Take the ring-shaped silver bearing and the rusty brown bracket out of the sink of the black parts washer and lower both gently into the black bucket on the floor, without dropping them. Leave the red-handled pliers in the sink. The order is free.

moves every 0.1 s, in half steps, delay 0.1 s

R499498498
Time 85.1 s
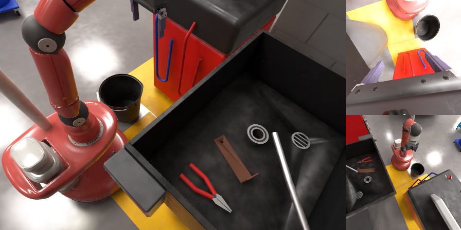C559 R487609400500600500426500567110e421594366

R499492498
R499480498e500482500
R499464498e499464498
R499456498e499456498
R499460498e497458499
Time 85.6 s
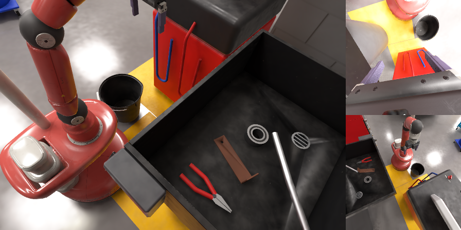C559 R487603400500600500426500567110e421590366

R499472498e496466500
hold
hold
hold
hold
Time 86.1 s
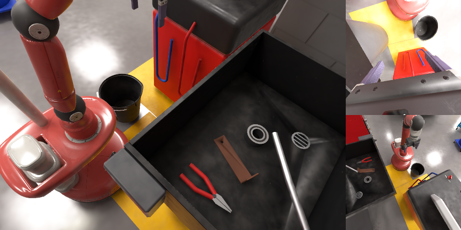C559 R487599400500600500426500567110e420584366

R509500490500496496462
R522504480499492492500
R538506466497488486500
R554506451493482483500
R567502435487476484500
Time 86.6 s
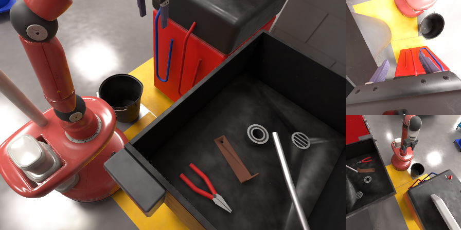C559 R493600395508600498422507562073e420584365

R575498423483472485500
R577492416480470488500
R573486411477470492500
R568484411476470494500
R564484411475470497500
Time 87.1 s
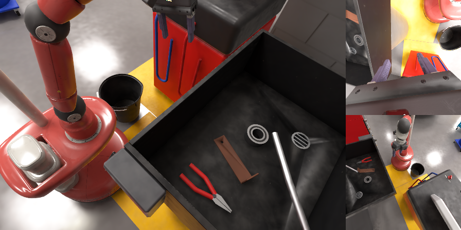C559 R513598374520597485410524536072e427585366

R562484411476470499500
R562486411477468501500
R559490410479468502500
R557496411479468502500
R556508412482466503500
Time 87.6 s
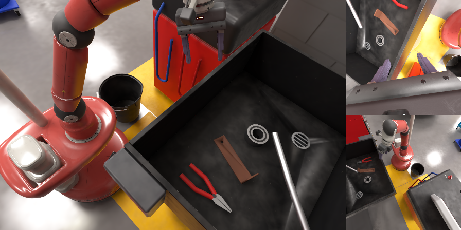C559 R530595350526593472404528503072e441589367

R555522416485466506500
R554544423489468511500
R551566433493468516500
R543580445498472518500
R537588453504476520500
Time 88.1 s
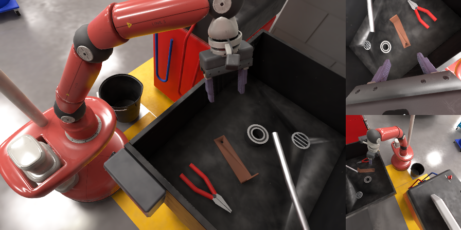C559 R545607329525592471406517471072e454594360

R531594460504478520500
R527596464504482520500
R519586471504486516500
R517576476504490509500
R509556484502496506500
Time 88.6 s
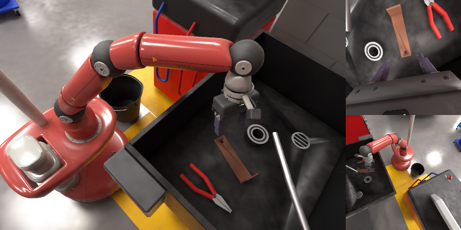C559 R553632319513597478411502455072e465601354

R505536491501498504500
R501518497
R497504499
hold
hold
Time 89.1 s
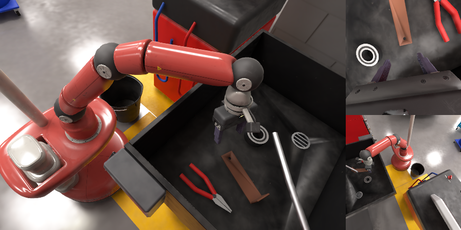C559 R555640318511597479411500454072e466602353

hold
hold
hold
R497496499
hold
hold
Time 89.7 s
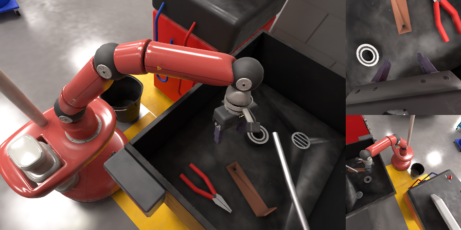C559 R555639318511597479411500454072e466602353

hold
R496496495498496501460
R497496488497492499460
R499498481499486496460
R498498473497480497460
R497498465497476497472
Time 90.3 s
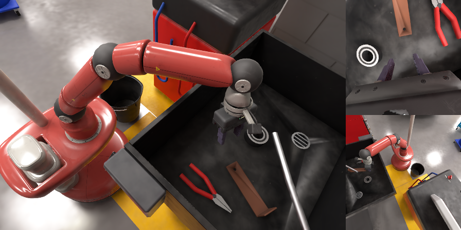C559 R555639315513597479414500448044e465602352

R498496462496472495500
R497494458493468494500
R497494458493468494500
R497496465496474495500
R498498473496478495500
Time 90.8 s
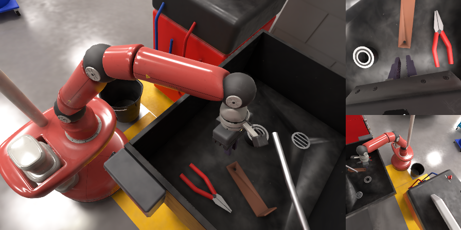C559 R554639305523595479431500427016e461599348

R497498482497484497500
R497498488497490499500
R497498493499496498500
hold
hold
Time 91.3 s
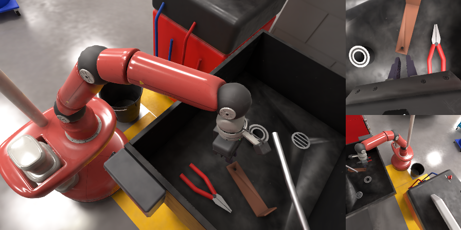C559 R554639300527594480441500419016e459598345

hold
hold
R503508497
R510522492
R518538486
R525546482
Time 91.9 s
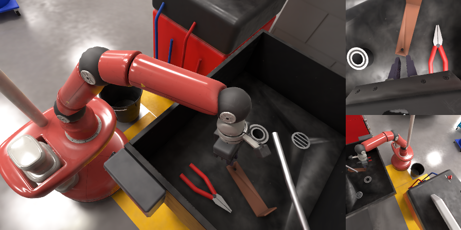C559 R556642299528594480441500419016e460599345

R525544482
R519536484
R513524489
R508516493
R498516501
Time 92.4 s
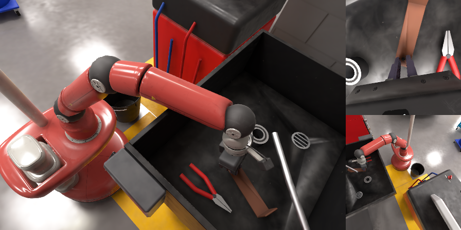C559 R561651295528594480441500419016e466604342

R487516510
R469518521
R460518529
R455518533
R456518535
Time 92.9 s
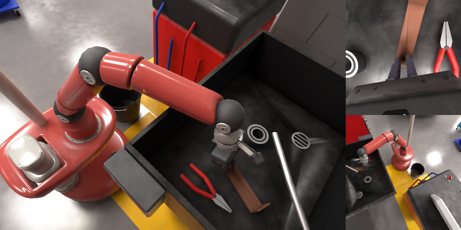C559 R556651298529593479441500419016e460599345

R456518535
R457518532
R457516532
R457516532
R462516528
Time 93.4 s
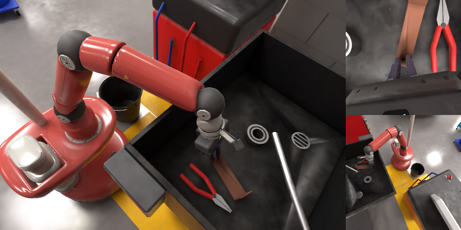C559 R545651306529593479441500419016e448592350

R472514522
R484502515
R492484507
R497456503
R496436500
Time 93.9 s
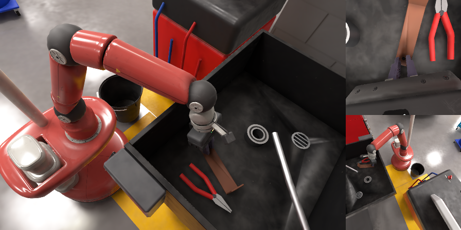C559 R541648310528594480441500419016e443589352

R496442500
R498458501
R500478500
R498492501
hold
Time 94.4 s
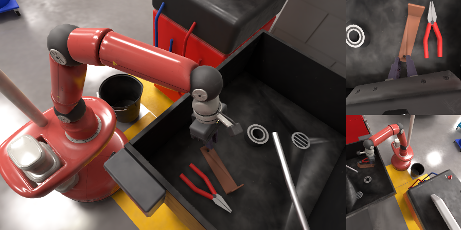C559 R541637310528594480441500419016e443589352

hold
R502498495497502499540
R509498484497508499540
R515496473497514497540
R520494462496520495532
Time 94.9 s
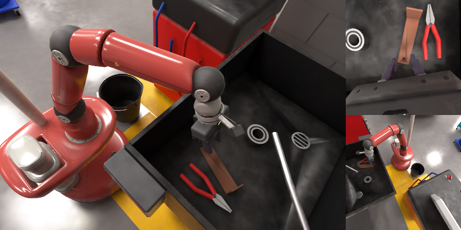C559 R542637307527594478438499422046e444590352

R526494451493524492500
R530492441491528493500
R532492438491530493500
R530492441490530491500
R526494447491528493500
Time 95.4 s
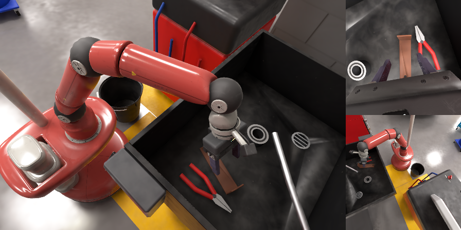C559 R550636293526590465421499439071e455595349

R522494457493522494500
R515496468493516494500
R509496479496510495500
R503498490
hold
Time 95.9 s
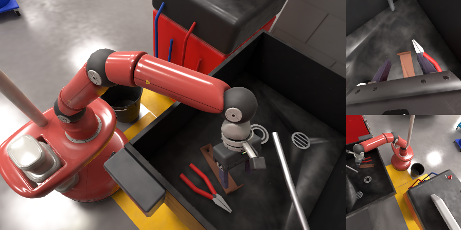C559 R555635284524587456412500453071e464601346

hold
hold
hold
R500508496
R505518490498502501500
R507526484
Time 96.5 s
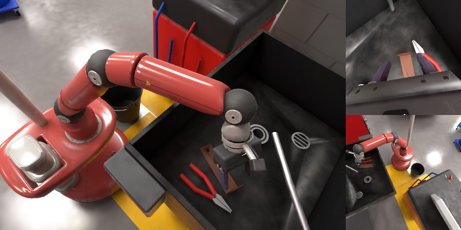C559 R555636283523587456412500453071e464602346

R506530483
R505526485
R505520490
R500512496
hold
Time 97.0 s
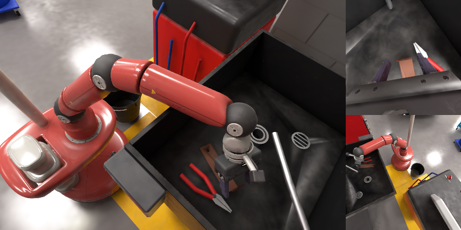C559 R557644279523587455411499454071e466604344

hold
R498496501500500500460
R497498499502500499460
R497498499502500499460
hold
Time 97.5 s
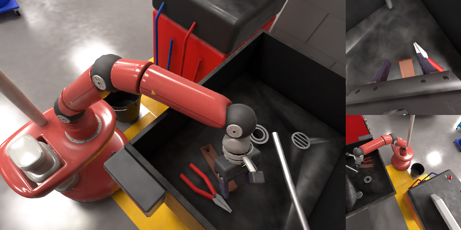C559 R557644279523587456411500454071e466604344

hold
R498498501499500498460
R498498501499500498460
R498498501500500500490
R498498501500500500490
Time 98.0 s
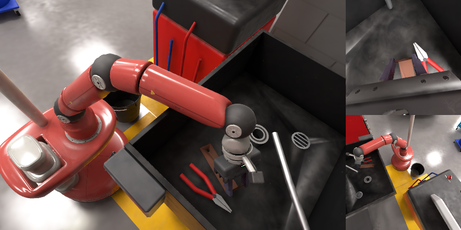C559 R557644279523587456411500454044e466604344

R498498501500500500490
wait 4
R498496507500496500500
R500494517500490500500
R499494530500482500500
R498494539500478500500
R498494544500476500500
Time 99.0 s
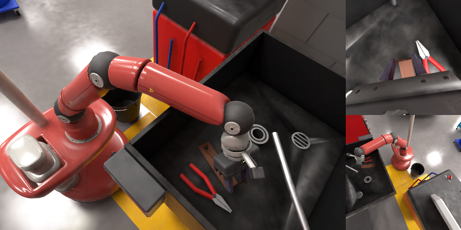C559 R558643283526587457415500447044e464602345

R499496541500478500500
R497498531502482499500
R496500523502488499500
R495498510500494500500
R498498505500498500513
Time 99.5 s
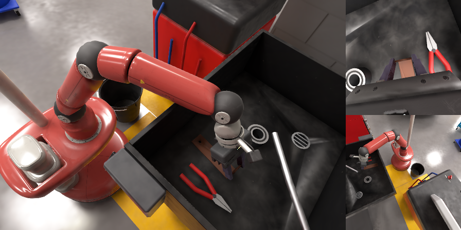C559 R558644292534586463426500433044e458597348

hold
hold
hold
hold
hold
R500502500503500503513
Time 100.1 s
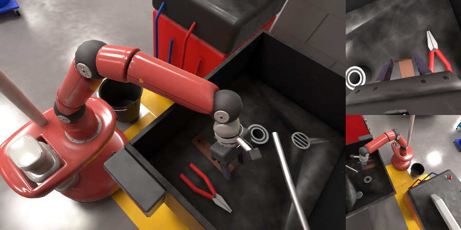C559 R558643293534586463426500432057e457597348

R502508499506500504500
R501516497507498506500
R499520498507498508500
R501522497507500506500
R500520500
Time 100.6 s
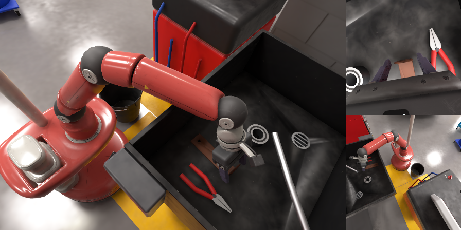C559 R558648292530590468427500432070e461599346

R498510501
R498502501500500500500
hold
R497498499500500500460
R497498499500500500460
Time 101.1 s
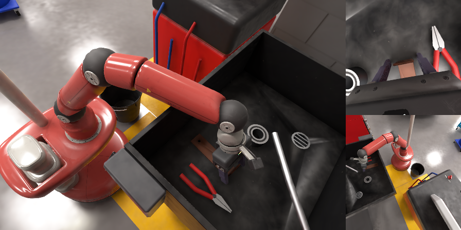C559 R559650292529591469427500432070e462600345

R497498499500500500460
R498498501500500500460
R498498501500500500490
R498498501500500500490
R498498501500500500490
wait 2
R497484503
R493468505
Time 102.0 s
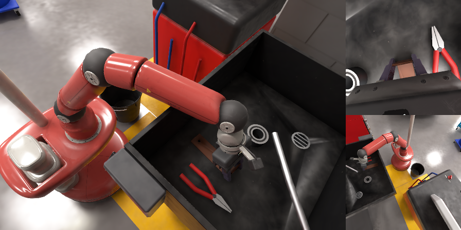C559 R559650292529591469427500432044e462600345

R490442508503502497500
R488420509508504493500
R488402507512506487500
R488392509516508481500
R487388511521512477500
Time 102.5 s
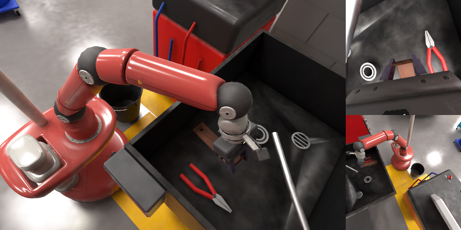C559 R557631294534590473425509435044e459599345

R482390515523512476500
R472396526524510478500
R464402540522510480500
R457412554520510486500
R453426566517506493500
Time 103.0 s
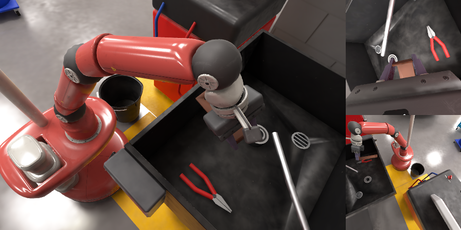C559 R550603301550585487423537448044e453595343

R449442578513504501500
R449458589509502507500
R452476596504500516500
R453490600500500522500
R458502600497500525500
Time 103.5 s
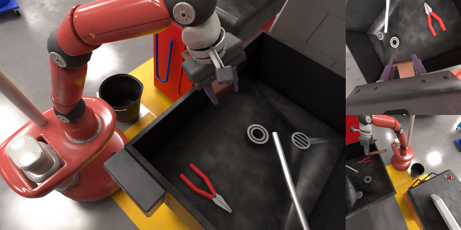C559 R537592324545589492420536453044e443590350

R458512602496498527500
R462524601494498528500
R464534600492498529500
R466544595492498529500
R470552589492498529500
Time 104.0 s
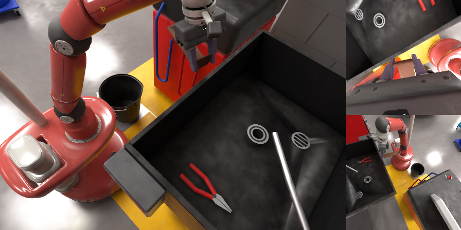C559 R527598352522597485414512450044e441588360

R472560582491498527500
R475566579492498523500
R473570575491498521500
R470572572490496519500
R469572568491496516500
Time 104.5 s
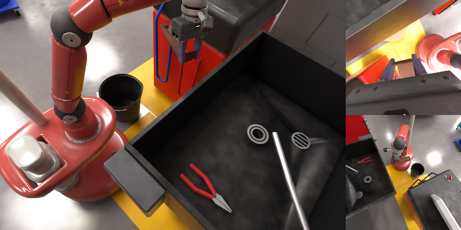C559 R520617373501597475415488449044e440588367

R468572566492498514500
R465576565492498512500
R464576561492496512500
R459574561493496509500
R459576559494496507500
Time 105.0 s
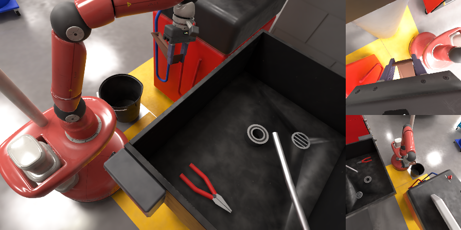C559 R511638391491593466419473448044e438589372

R454576557494496502500
R453576555496496501500
R450574552498494501500
R447576551499492498500
R445574547500492496500
